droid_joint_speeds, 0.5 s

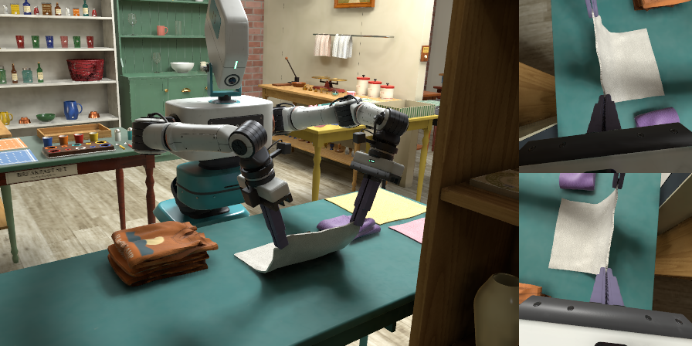R joints 103 26 -98 47 -61 89 -67, 618 -178 894, 1 34 -94, 100 -1 1, 3. L joints 105 11 -104 41 -53 83 -63, 620 61 893, 0 -37 -93, -100 1 0, 3. Torso joints 211. Base. Camera 1396 -782 1350, -79 55 -29, 57 82 2

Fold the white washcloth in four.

[0.10, 0.31, -0.03, 0.63, -0.08, -0.25, 0.24, 1.00, 0.14, 0.32, -0.04, 0.72, -0.11, -0.32, 0.29, 0.98, 0.001, 0.000, 0.000, 0.000]
